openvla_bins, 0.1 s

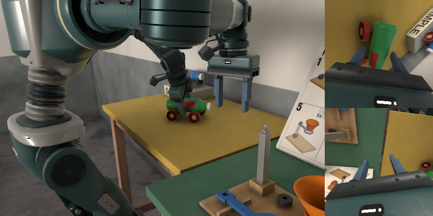R 170 -9 645, 5 95 30, -73 -17 66, 60. L 85 -18 983, 26 63 73, 27 -77 57, 69. Base. Camera 353, -6 -95 -31

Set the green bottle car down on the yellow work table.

128 128 128 128 128 128 138 125 117 118 128 128 128 160 128 128 128
